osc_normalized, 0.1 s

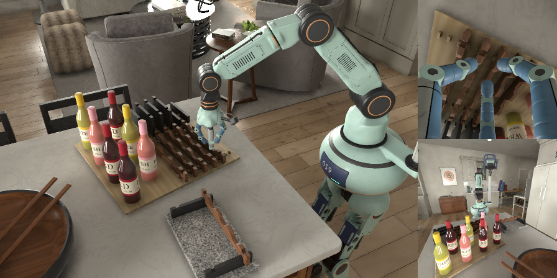R 533 -169 124, -1 1 -100, 99 10 -1, 31, tips 0 -23 147, 20 12 146, -21 12 147. Base. Camera 996 812 954, -34 -73 -60, -90 43 -2

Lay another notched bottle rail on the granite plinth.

[-0.009, -0.146, -0.015, 0.000, -0.004, 0.010, 0.56, 0.000, 0.000, 0.000, 0.000, 0.000, 0.000, 0.000, 0.000, 0.000, 0.000, 0.000, 0.000]
